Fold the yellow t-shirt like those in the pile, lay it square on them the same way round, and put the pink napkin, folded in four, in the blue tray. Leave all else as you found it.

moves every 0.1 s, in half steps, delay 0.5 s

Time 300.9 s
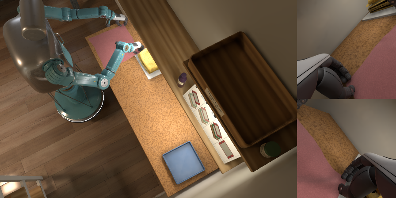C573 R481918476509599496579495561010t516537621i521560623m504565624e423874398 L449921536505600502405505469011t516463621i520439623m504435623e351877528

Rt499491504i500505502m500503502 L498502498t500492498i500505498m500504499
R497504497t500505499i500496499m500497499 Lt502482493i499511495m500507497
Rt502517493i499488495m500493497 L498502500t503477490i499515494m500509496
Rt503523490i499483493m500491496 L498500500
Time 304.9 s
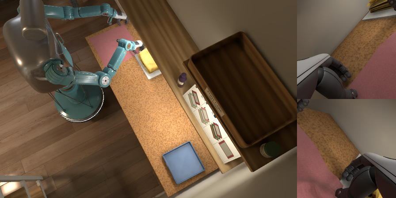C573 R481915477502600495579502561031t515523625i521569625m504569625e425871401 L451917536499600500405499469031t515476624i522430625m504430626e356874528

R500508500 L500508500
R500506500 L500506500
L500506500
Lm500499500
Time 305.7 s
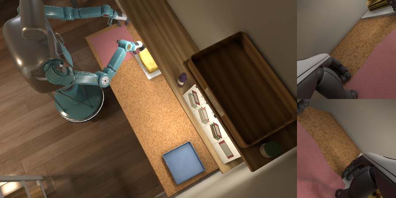C573 R481918477502600495579501561034t515523624i521571625m504571625e425872401 L451920536500600500405500469033t515477624i522429625m504429625e356874528

Rt501508499i500495499m500497499 Lt501492498i500505499m500503499
Rt501512498i499493498m500496499 Lt501488498i500507499m500504499
Rt500501500i500499500m500498500 Lt500500501i500502500m500502500
R498506500t501500500i500499500 L498504500t500502501m500500501
Rt501503500i500497500m500499500 Lt500498500i500503500m500502500
Rt501510498i500492498m500496499 Lt501491498i500507499m500504499
R498504498t502514496i500490497m500495498 Lt501489497i500508498m500505498
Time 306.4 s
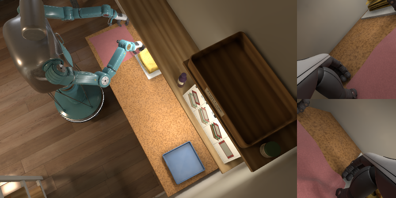C573 R481918477502600495579502561028t515526624i521567625m504569625e425872401 L451920536499600500405499469027t515473624i521431625m504431625e356874528

R498504498t502517495i500489497m500493498 L496504499t501486496i500511497m500506499
Rt501508498i500495499m500496499 Lt500491497
Rt500501500m500498500 Lt500497499i500504499
Rt500499501i499499500m500499501 Lt499512504i500494503m500499502
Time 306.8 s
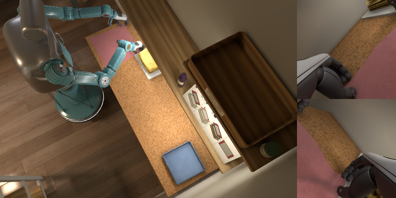C573 R481918477502600495579501561020t515530623i521564625m504568625e425872401 L451920536499600500405499469022t515470624i521432625m504433625e356874528

Rt500499501 Li500494503
R498502500i500498500 Lt499509503m500499501
Rt500502500i500497500m500498500 L500504500t500501501i500497501
L500504500t500495499i500499500m500501499
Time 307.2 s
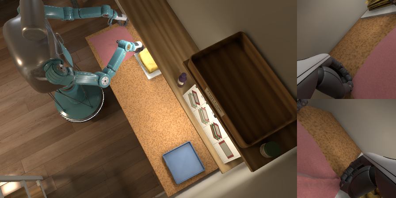C573 R480918477502600495579501561001t517543620i521556623m504561623e424872401 L451921536499600500405499469000t516456620i521443622m504439624e356875528

Rt499500500i500499500 Lt500494499i500501500m500502500
Rt499499501
Rt500501500i500498500m500499500 Lt501493498i500503499m500502499
R498502498 L498504500t501490496i500506498m500504498
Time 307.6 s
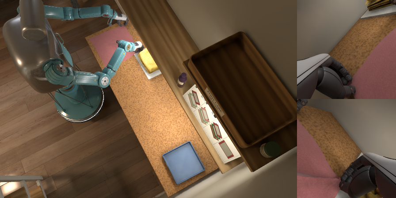C573 R480918476502600495579501561002t516541621i521556623m504561624e424873401 L451920536499600500405499469012t515467624i521441624m504439625e356875528

Rt500507498i500495499m500497500 Lt501490497
Rt501510496i500492497m500495499 L498502500t501487495i499509497m500505499
Lt499509504i500498502m500499502
Rt500508497i499493498 Lt500504502i500499501m500498502
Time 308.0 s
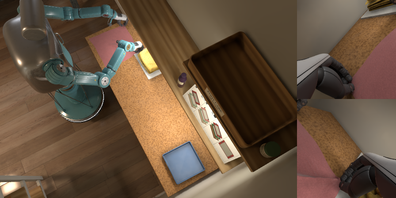C573 R480918476502600495579501561001t516541622i521555623m504559624e424873401 L451920536499600500405499469005t516461623i521442624m504440625e356875528

Rt500506498i499495498m500498499 Lt499510504i500496502
R500504500t500505499i499496499 Li500498501m500499501
Rt501509497i500493497m500497499 Lt500504501m500499501
Rt501510496 Lt500496499i500501500m500501500
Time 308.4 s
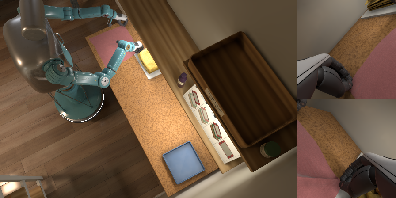C573 R480918476502600495579501561000t516542622i521554624m504557624e424873400 L451921536499600500405499469000t516453620i521444623m504445623e355875528

L500504500t501491497i500504499m500502499
R500504498t501509497 Lt501489496i500505498m500503498
R498504498t501515494i499489496m500494498 L498504500t502486495i500508497m500505498
Rt502520491i498486494m500493497 Lt503481491i499514494m500507497
Rt502521490i498485493m500492496 Lt500504503i500501501m500501502
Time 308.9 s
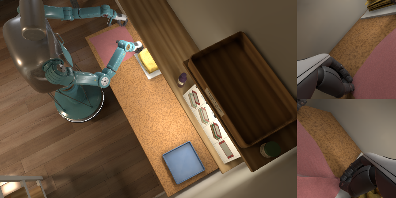C573 R480918476502600495579501561000t516542622i521554624m504557624e424873400 L450920536499600500405499469003t515462624i521444625m504443625e355875528

Lt500504503i500502501m500501502
R500504498500500500500 Lt500503503m500501502
Rt503520490i500485493m501494497 Lt500498501i500504500m500504501
Lt500496500i500505500m500505500
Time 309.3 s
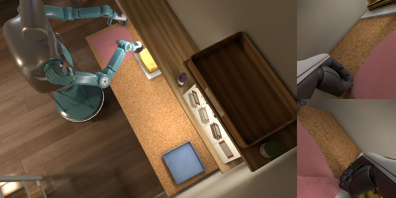C573 R480918476502600495579501561000t516543622i522553624m504556624e424873400 L450920536499600500405499469000t516453621i521445624m504446623e355875528

Li500506500m500505500
Rt503514493i494490495m500496499 Li500507498
Rt502511495i495494497 Lt501489496i499509497m500504498
Rt500487506i497507504m500504503 Lt503476491i498517493m501509495
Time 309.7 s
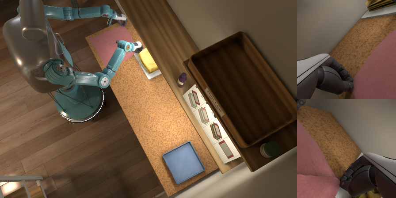C573 R480918476502600495579501561000t516544622i520553624m504554623e424873400 L450920536499600500405499469000t515457625i521445626m504448625e355875528

R502500500t501490506i500503503m501499503 Lt504468485i497522490m501511494
Rt502491505i500501502
Rt502493504i499497500m500498501
Rt501495503i499496499m500496500
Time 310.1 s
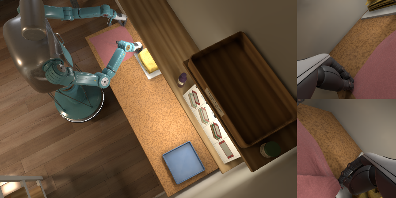C573 R480919476502600495579501561000t514553618i523547622m504552622e424873400 L451920536499600500405499469000t515457625i522448626m504451626e355875528

Rt501496503m500496500
hold
Rt502497502
R502502500500500500500t502500499i499495498m501497498 L502500500
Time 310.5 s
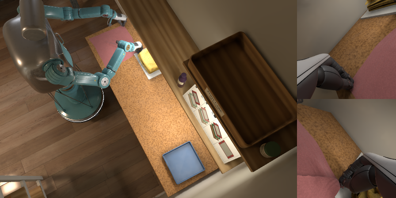C573 R480918476503600495579501561000t514550621i522551625m504551625e424873400 L450920535499600500405499469000t515455625i521449626m506454625e355875528

Rt504510495i498488495m501493497
Rt505520489i497482491m501490494
Ri497482491m501489494
L500502500
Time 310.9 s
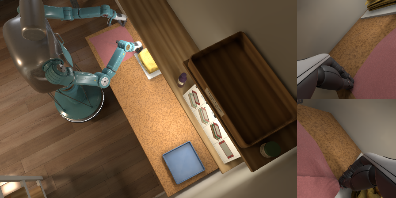C573 R480918476503600495579501561000t513550623i522549625m503550626e424873400 L450920536499600500405499469000t515455625i522450626m506454625e355875528

Rm503491495
Ri498484492
hold
Rm502490495
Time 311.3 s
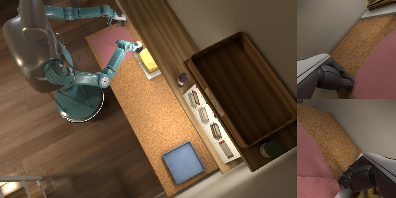C573 R480918476503600495579501561000t513552621i522547624m502549625e424873400 L450920536499600500405499469000t515455625i522450626m506454625e355875528

hold
hold
R500494500t505515492i498486493m503492496 L500496500
R500486502t505512494i498488494m503493496 L498490500
R502476502t504506497i499493497m502495497 L496482499t503478490i498515493m499505496
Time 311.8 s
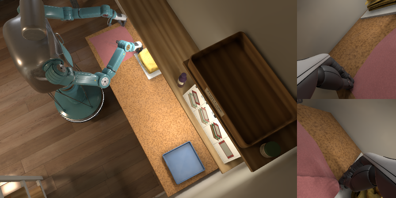C573 R480918476503600495579501561000t513552621i521547624m503549625e424873400 L450920536499600500405499469000t515455625i522450626m506454625e355875528

R502472502t502497501i500500499m501500499 L495478497t501490496i499507497m499501499
R502474502t502487503i500510502m500507500 L495478497t500506500i500496500m499493500
R500476502t502489503i500505501m501503500 L495480497t501502500i502502500m500496501
R494480499t501483504i500510502m501508501 L489484493500498500500t500507500i501495501m500492501
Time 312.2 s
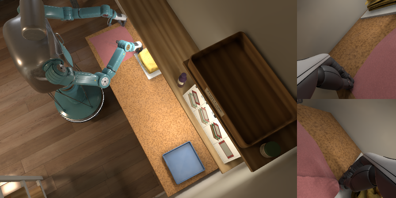C573 R480918476503600495579501561000t513552621i521547624m502549625e424873400 L450920535499600500405499469000t515455625i522450626m506454625e355875528

R487486495502502500500t501486504i501507502m500504501 L484488490t500503500i500500499m500496501
R480490489502506502500t500480503i501512502m500509501 L480490489500496500500t500508500i500495499m500492500
R474490488503506503500t500484503i501508502m500505501 L476488487500494500500t500501500i500500499m500499500
R470492487503506503500t500478504i502513503m499510502 L473490484500494500500t500506500i500494500m500494500
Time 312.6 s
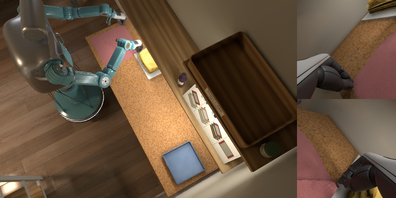C573 R480913477503600495579501561000t514552621i522548624m503551625e425872400 L449916535499600500405499469000t515456625i521447626m504452625e354875529

R469492485504506501500t500492501i500505501m500503501 L471492483500494498500t500502500i500498500m500498500
R467492482504508501500t500491501i499508500m500508500 L471492483500494498500t500507500i500493500m500492500
R465492484502508502500t501498501i499502499m500503500 L471492483500494500500t500501500i500499500m500498500
R467494484502506502500t501493501i499507500m500507500 L471494483500494500500t500506500i500494500m500494500
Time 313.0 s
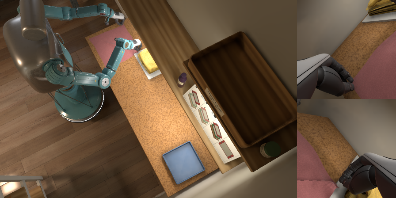C573 R478909476502600496580501560000t514551619i522551624m504553624e425872399 L446913533499600500405499467001t515461625i521445625m504445625e352876529

R470496485502506500500t501498501i499502500m500502500 L473496484500494500500t500502500i500498500m500499500
R472502486t501493500i499507500m500507500 L475500484500494500500t500507500i500493500m500494500
R474508488500504500500t501499500i499500499m501501499 L477504485t500501500i500499500m500499500
R474512488500504502500t501494500i500505499m501506500 L475508484500496502500t501506500i500494500m500494500
